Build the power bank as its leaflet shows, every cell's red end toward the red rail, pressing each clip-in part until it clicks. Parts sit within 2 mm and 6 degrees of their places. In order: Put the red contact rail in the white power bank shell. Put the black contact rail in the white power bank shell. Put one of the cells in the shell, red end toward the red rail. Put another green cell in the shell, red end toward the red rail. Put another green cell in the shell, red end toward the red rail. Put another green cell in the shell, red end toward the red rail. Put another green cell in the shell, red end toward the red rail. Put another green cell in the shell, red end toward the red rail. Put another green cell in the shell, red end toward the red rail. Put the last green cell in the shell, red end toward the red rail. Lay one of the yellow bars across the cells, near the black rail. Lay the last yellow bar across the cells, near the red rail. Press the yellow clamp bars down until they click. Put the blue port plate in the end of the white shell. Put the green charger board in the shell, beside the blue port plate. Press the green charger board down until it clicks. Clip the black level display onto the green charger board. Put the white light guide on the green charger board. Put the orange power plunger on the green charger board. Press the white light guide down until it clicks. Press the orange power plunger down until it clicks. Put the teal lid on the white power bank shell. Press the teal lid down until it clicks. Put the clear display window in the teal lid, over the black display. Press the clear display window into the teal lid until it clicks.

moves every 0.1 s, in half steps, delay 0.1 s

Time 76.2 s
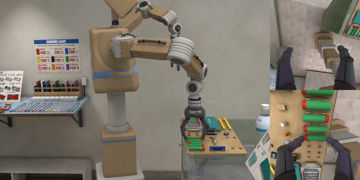C512 R565632615500600500400500507060t500462646i500539646e543530577 L561574762500600500516500401126t500575646i500426647e516486792

R500452527
R501456554
R505470578
R507484599
R509492609e551494596
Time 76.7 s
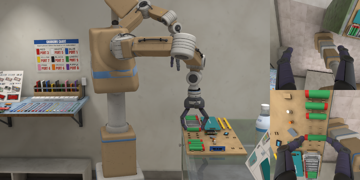C512 R567623625501600500400501507060t500462646i500539646e548525583 L560574762500600500516500401126t500575646i500426647e516486792

R508496611
R507496610
R507498610
R508498611
R508498611
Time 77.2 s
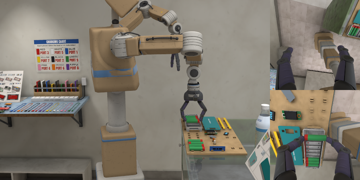C512 R570623654500600500400500507060t500462646i500539646e559526609 L561574762500600500516500401126t500575646i500426647e516485792

R507500605
R506506589501502498500
R504512564
R501508534
hold
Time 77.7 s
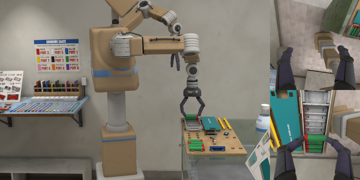C512 R573625680500600499400500508060t500462646i500539646e560530634 L560574763500600500516500401126t500575646i500426647e516485792

hold
hold
hold
hold
R497498496
R498498495
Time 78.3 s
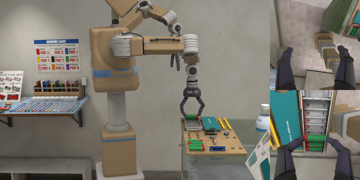C512 R573625681500600500400500508060t500462646i500539646e560530635 L560574762500600500516500401126t500575646i500426647e516485792

hold
R497498496
hold
hold
R497504496
R499510497
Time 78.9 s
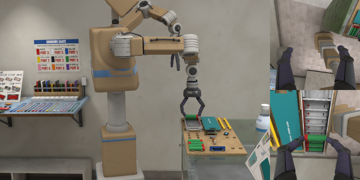C512 R573625680500600500400501508060t500462646i500539646e560530635 L560574762500600500516500401126t500575646i500426647e516485792

R499512497
R496510498
R496506498
hold
hold
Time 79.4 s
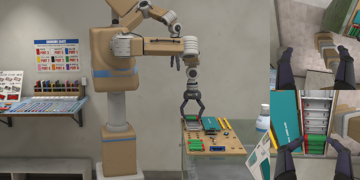C512 R574628680500600500400500508060t500462646i500539646e560532635 L560574762500600500516500401126t500575646i500426647e516485792

R498498499t500506499i500492499
R498496499t500501500i500500501
R496488498t500498500i500502500
R495480496t500496500i500504500
R495476482t500494500i500504500
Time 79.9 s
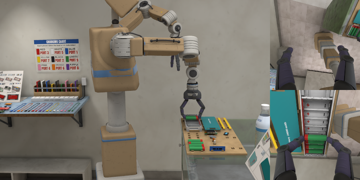C512 R574628680500600500400500508063t500461646i500541647e560532635 L561574762500600500516500401126t500575646i500426647e516485792

R494480462t500495500i500503500e507480468
R493486437
R490492415500498500500t500499500
R487496403
R487498398
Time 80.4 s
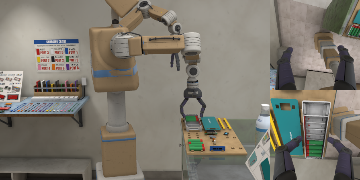C512 R572624668501600500400501508072t500455646i500544646e561527623 L560574763500600500516500401126t500575646i500426647e516485792

R487498398
R487498398
R489498399499500502500
R486498400e469490418
R488498401
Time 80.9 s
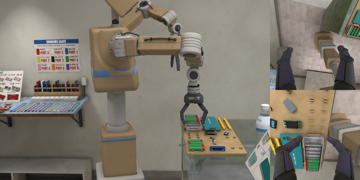C512 R569624641501600500400501507072t500455646i500544646e555526597 L560574762500600500516500401126t500575646i500426647e516485792

R486498400
R487500403499498502500
R487502407
R488508423
R491510445
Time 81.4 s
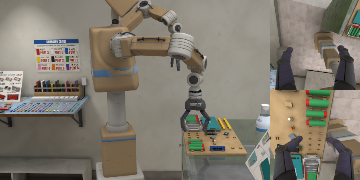C512 R566624615500600500400500506072t500455646i500544646e542526576 L560574762500600500516500401126t500575646i500426647e516485792

R494508471
R497500492
hold
hold
hold
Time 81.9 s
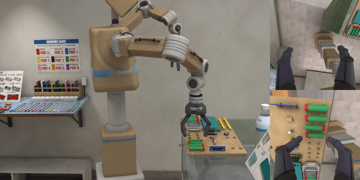C512 R565626607500600500400500506072t500455646i500544646e538527571 L561574762500600500516500401126t500575646i500426647e517485792

hold
R496498503
R496496505
hold
R498496504
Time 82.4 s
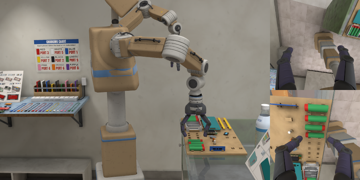C512 R565626607500600500400500507072t500455646i500544646e538527571 L561574762500600500516500401126t500575646i500426647e517485792

hold
hold
R496510503
R496522503501502498500
R496526503
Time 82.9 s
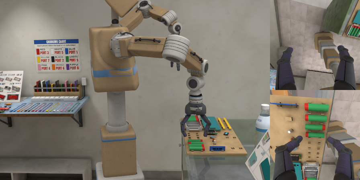C512 R565627608500600500400500507072t500455646i500544646e538527572 L561574762500600500516500401126t500575646i500426647e517485792

R497524501500502500500e507520508
R497514501e503518504
L496498503
R496496503
hold
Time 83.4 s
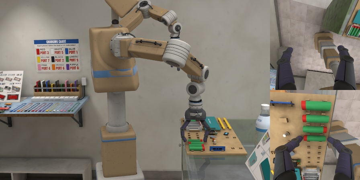C512 R565633607500600500400500508072t500455646i500544646e539531572 L561574762500600500516500401126t500575646i500426647e516485792

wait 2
Rt500505500i500495500
hold
Rt500505500i500495500
Rt500505500i500495500
Rt500500501i500495500
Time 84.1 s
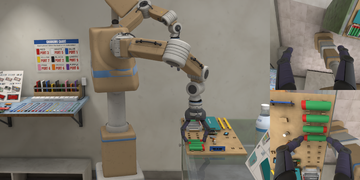C512 R565633608500600500400500508064t500460646i500540646e539531572 L561574762500600500516500401126t500575646i500426647e516485792

Rt500502500i500496500
Rt500506499i500491499
Rt500511498i500486498
Rt500511498i500485498
Rt500512498i500484497
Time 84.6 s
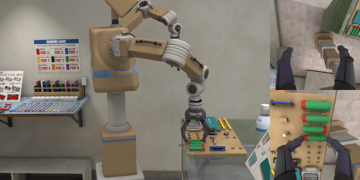C512 R565633608500600500400500508060t500461646i500538646e539531572 L561574762500600500516500401126t500575646i500426647e516485792

R497492501i500483497
R497486501
R498472508
R499456520
R501454543
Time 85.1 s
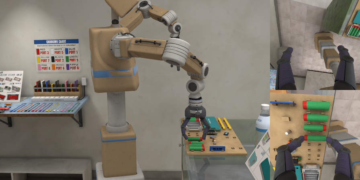C512 R565629608500600500400500508060t500462646i500538646e538530572 L561574762500600500516500401126t500575646i500426647e516485792

R504464571
R506478594
R508488608e561494585
R508494611e556498596
R508496611e549502597
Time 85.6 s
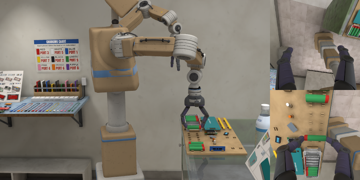C512 R568623630500600500400500508060t500462646i500538646e549527585 L561574762500600500516500401126t500575646i500426647e516485792

R508498613e541506602
R508496613
R507498610
R508500608
R507504597
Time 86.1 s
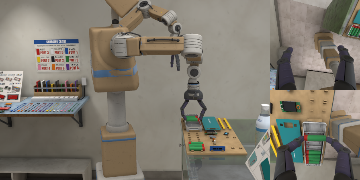C512 R571623660499600500400499508060t500462646i500538646e559528611 L561574762500600500516500401126t500575646i500426647e516485792

R505510580
R503510553
R499504520
R497498501
hold
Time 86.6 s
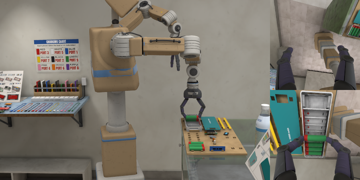C512 R573625675500600500400500508060t500462646i500538646e560531629 L560574763500600500516500401126t500575646i500426647e516485792

hold
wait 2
R497498496
R498498495
hold
hold
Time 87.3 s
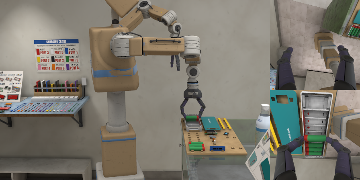C512 R573625675500600500400500508060t500462646i500538646e560531628 L560574763500600500516500401126t500575646i500426647e516485792

hold
R498508499
R498518499
R496514498
hold
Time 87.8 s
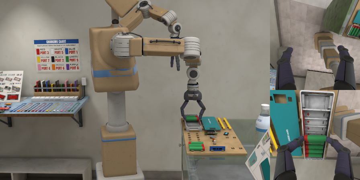C512 R573628674500600500400500508060t500462646i500538646e560533629 L560574762500600500516500401126t500575646i500426647e516485792

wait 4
R497500501
hold
hold
Rt500508499i500488499
Rt500503500i500496500
R496498498t500499500i500501500
Rt500497500i500503500
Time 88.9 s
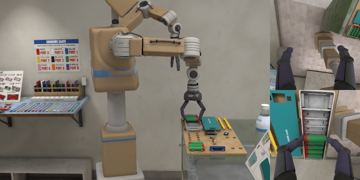C512 R573628675499600500400499508061t500461646i500538646e560533629 L561574762500600500516500401126t500575646i500426647e516485792

Rt500496500i500505500
Rt500495500i500505500
Rt500497500
R498496499i500502500
hold
R498488499
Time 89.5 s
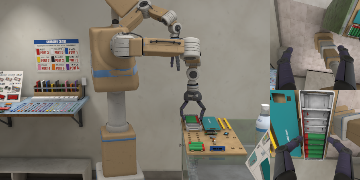C512 R573628675500600500400500508072t500455646i500544646e560533629 L560574762500600500516500401126t500575646i500426647e516485792

R495480496500502500500
R494476479500510500500
R493480459500524500500
R493486432500552500500
R490494415500576500500e497500423
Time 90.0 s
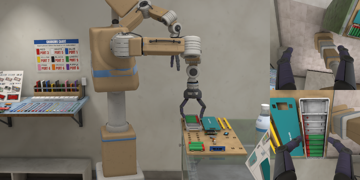C512 R572624671500600500401500516072t500455646i500544646e561531624 L560574763500600500516500401126t500575646i500426647e516485792

R489498412500590500500e494490426
R490496420500596500500e489492430
R490496429499596502500e485504435
R491498431499598502500e480508435
R490498433499598502500e479508439
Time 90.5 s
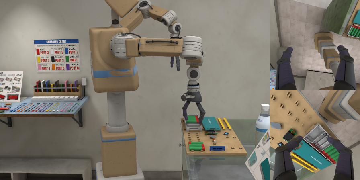C512 R570624650501600500443500582072t500455646i500544646e558530603 L560574762500600500516500401126t500575646i500426647e516485792

R491498436500598500500e481498448
R491500436500598500500e478494449
R493496437500598500500e477494451
R491498436499596502500
R491496436500596500500
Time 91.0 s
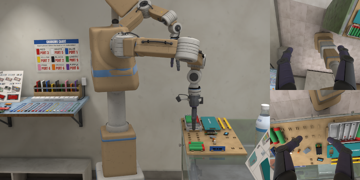C512 R568624632500600500530500595072t500455646i500544646e551530588 L560574762500600500516500401126t500575646i500426647e516485792

R490496433500596500500
R488498428500598500500
R488500423500598500500
R490502420500594500500e457500455
R491508427498576499500
